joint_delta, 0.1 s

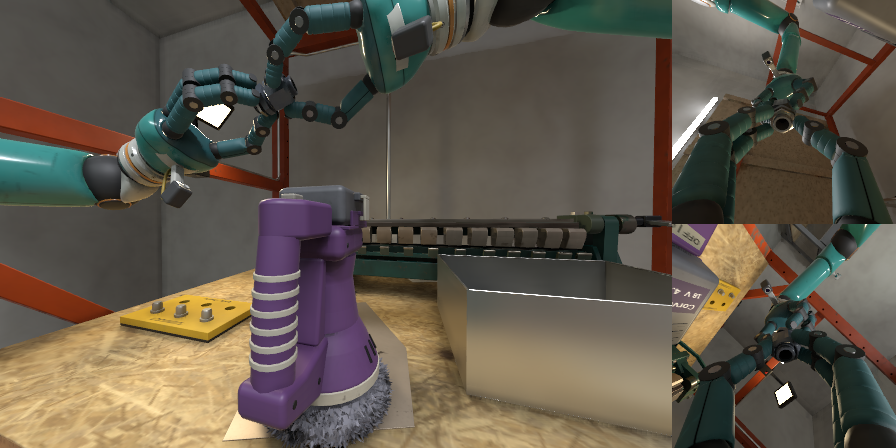R joints 89 59 -49 111 108 -37 -51, 449 57 1249, 20 93 -32, -63 37 68, 20, tips 0 -19 145, 12 16 146, -12 19 147. L joints 72 65 -58 89 17 66 8, 460 96 1238, -20 -92 34, 91 -30 -27, 20, tips 0 18 145, 12 -19 146, -12 -19 146. Torso joints 480. Base. Camera 198 1 1107, 100 1 -1, 1 -100 0

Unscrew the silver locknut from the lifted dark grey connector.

R481482537494484467221485t500526488i500482493m500476490 L548521420509562511732485t500494498i500505498m500506498 T499 B500500500
